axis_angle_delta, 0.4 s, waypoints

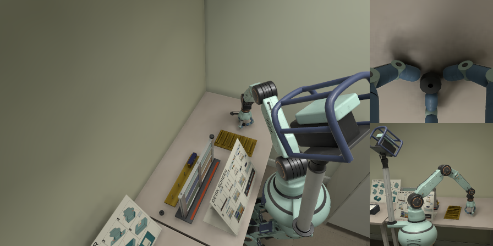R 215 -495 -1, 0 -1 -100, -35 -94 0, 34, tips 0 -25 133, 22 13 132, -22 13 132. Base. Camera 213 721 1266, 24 -65 -72, -96 -27 -8

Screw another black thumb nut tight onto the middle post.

position: 0.0 0.0 -0.2; rotation: 0.63 0.47 -0.62 0.1; gripper: 2.2; thumb: 0.0 0.4 0.0; index: -0.6 -0.4 0.0; middle: 0.6 -0.4 0.0
base: 0.0 0.0 0.0
